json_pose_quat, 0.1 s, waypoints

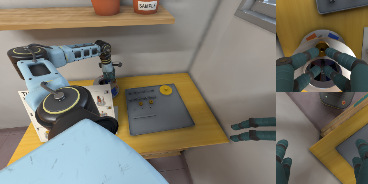R 400 -99 1161, 0 0 -100, -29 96 0, 112, tips 19 -66 131, 19 66 131, -19 66 131, -19 -66 131. L 318 600 955, 1 0 -100, -67 -74 -1, 10, tips 19 13 130, 19 -13 129, -19 -9 130, -19 9 130. Base. Head 49 50. Camera 100 59 1467, 42 49 -77, 76 -65 0
{"right": {"position": [0.400, -0.099, 1.161], "rotation": [0.000, 0.149, -0.989, 0.001], "gripper": 0.112, "thumb": [0.019, -0.066, 0.131], "index": [0.019, 0.066, 0.131], "middle": [-0.019, 0.066, 0.131], "ring": [-0.019, -0.066, 0.131]}, "left": {"position": [0.318, 0.600, 0.955], "rotation": [0.002, -0.934, 0.358, -0.002], "gripper": 0.010, "thumb": [0.019, 0.013, 0.130], "index": [0.019, -0.013, 0.129], "middle": [-0.019, -0.009, 0.130], "ring": [-0.019, 0.009, 0.130]}, "base": [0.000, 0.000, 0.000], "head": [0.863, 0.871]}

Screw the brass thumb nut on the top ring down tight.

{"right": {"position": [0.402, -0.098, 1.161], "rotation": [0.001, 0.149, -0.989, 0.001]}, "left": {"position": [0.318, 0.598, 0.958], "rotation": [-0.003, -0.949, 0.314, 0.000], "gripper": 0.000, "thumb": [0.019, 0.011, 0.129], "index": [0.019, -0.008, 0.128], "middle": [-0.019, -0.007, 0.129], "ring": [-0.019, 0.007, 0.128]}, "base": [0.000, 0.000, -0.001], "head": [0.860, 0.870]}
